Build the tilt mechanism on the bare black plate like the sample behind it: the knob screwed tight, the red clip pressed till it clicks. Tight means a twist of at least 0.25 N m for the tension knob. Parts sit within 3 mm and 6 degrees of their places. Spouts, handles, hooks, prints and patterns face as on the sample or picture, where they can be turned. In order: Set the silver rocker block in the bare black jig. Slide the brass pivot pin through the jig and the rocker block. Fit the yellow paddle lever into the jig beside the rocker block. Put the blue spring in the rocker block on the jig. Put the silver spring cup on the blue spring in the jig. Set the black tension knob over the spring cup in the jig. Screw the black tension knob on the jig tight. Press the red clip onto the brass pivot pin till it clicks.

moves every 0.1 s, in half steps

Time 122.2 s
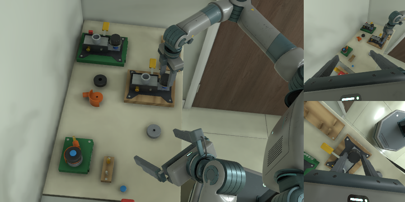C557 R540800473500600500549500413058e607737526 L522716353453568556577500564128e544721248

hold
hold
R500498500500500500460
R500498500500500500460
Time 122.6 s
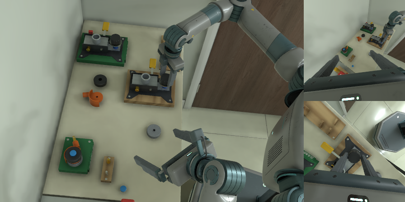C557 R539800473499600500550501414049e607737526 L522716353453568556577500564128e544721248

R502498499500500500460
R502498499500500500490
R502498499500524500490
R502498499500570500490
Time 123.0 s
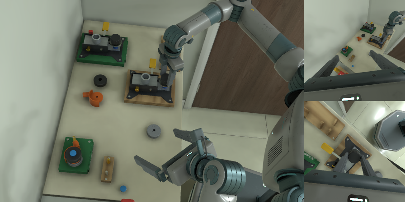C557 R539800473499600501545501411048e607737526 L522716353453568556577500564128e544721248

R502498499498608501500
R502498499498626501500
R502498499498622501500e500502500
R502498499498606501500
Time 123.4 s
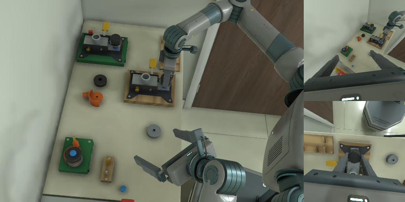C557 R539800473500600501480501402049e606737526 L522716353453568556577500564128e544721248

R502498499498586501500
R502498499498568501500
R502498499498554501500
R502498499498546501500
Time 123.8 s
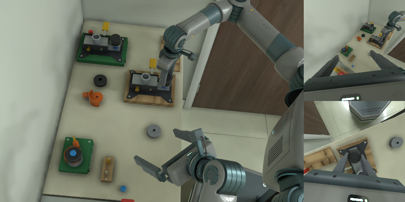C557 R539800473500600501444501417048e606737526 L522716353453568556577500564128e545720248

R502498499498542501500
R502498499498540501500
R503498500498540501500e501496502
R503498500498540501500
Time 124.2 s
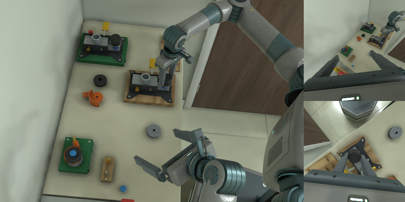C557 R539800473500600501427501431048e606737526 L522716353453568556577500564128e545720248

R503498500498540501500
R503498500498540501500
R503498500498536501500
R503498500500496500500
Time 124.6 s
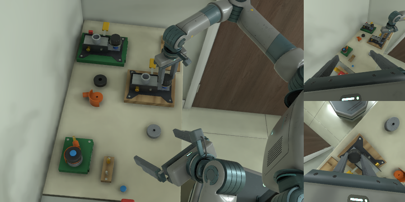C557 R540800473500600500416500446049e606737526 L522716353453568556577500564128e544721248

hold
hold
hold
hold
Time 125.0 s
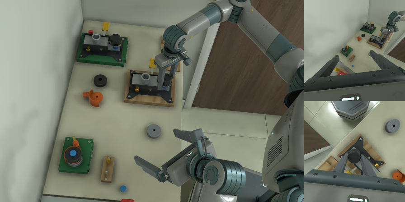C557 R539800473500600500419500441048e606737526 L522716353453568556577500564128e544721248

R503498500500514500500
R503498500500532500500
R503498500500536500500
hold
